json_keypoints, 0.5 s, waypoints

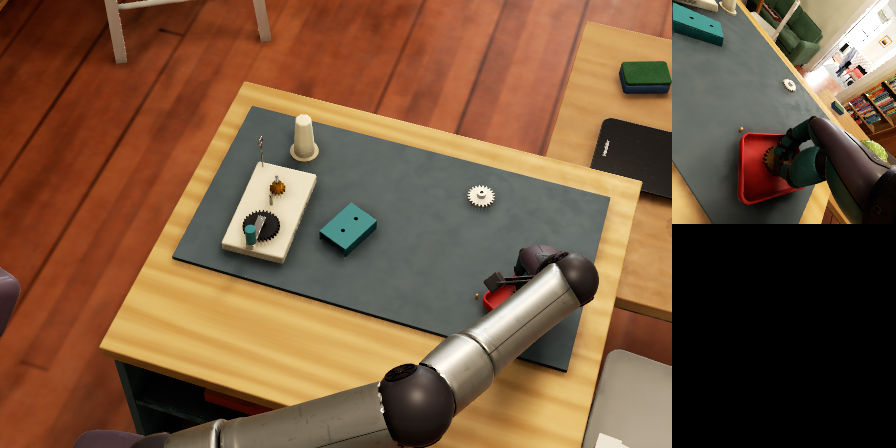R 617 -369 37, 0 0 -100, 92 40 0, 6, tips 15 36 124, 24 57 125, 7 58 124, -10 43 56, -22 42 51. Base. Camera -435 -430 1555, 57 21 -80, 35 -94 0
{"arm": {"points": [617.0, -369.2, 157.0, 605.0, -374.0, 37.0, 629.0, -363.5, 37.0], "thumb": [15.0, 36.3, 124.2], "index": [24.3, 57.3, 125.4], "middle": [6.5, 57.7, 124.2], "ring": [-10.2, 42.9, 56.1], "little": [-22.0, 42.1, 51.1]}, "base": [0.0, 0.0, 0.000]}

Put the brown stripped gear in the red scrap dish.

{"arm": {"points": [617.2, -368.9, 155.2, 599.6, -376.3, 35.2, 635.0, -360.8, 35.3], "thumb": [14.7, 28.7, 124.3], "index": [24.4, 65.0, 125.5], "middle": [6.5, 65.0, 124.9], "ring": [-10.3, 42.1, 57.5], "little": [-21.3, 41.0, 52.0]}, "base": [0.0, 0.1, 0.000]}
